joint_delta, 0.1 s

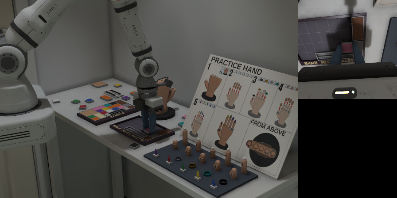R joints 7 42 122 1 16 -26, 492 -52 37, 0 0 -100, 30 -95 0, 27. Torso joints 522. Base. Camera -34 -1532 737, 31 88 -35, 94 -35 -4

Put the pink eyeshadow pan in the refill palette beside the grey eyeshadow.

R500503499500498500498 B500500500
